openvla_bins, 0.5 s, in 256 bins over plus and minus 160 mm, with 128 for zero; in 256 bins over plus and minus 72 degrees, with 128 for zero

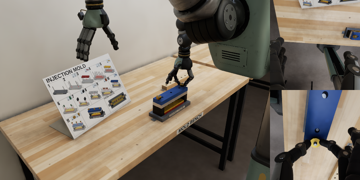R 253 -39 1234, 4 89 45, -86 -21 47, 17, tips 0 -18 144, 23 77 145, 0 17 146, -23 78 145. L -128 -143 838, 4 89 45, 72 -33 60, 126, tips 0 76 145, 23 -74 147, 0 -74 147, -23 -74 147. Base. Camera 655, -4 -89 -45

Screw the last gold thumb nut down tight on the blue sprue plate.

128 128 128 128 138 132 0 128 124 130 128 132 126 128 133 133 128 131 126 128 128 128 128 128 128 255 128 128 128 128 128 128 128 128 128 128 128 128 128 128 128
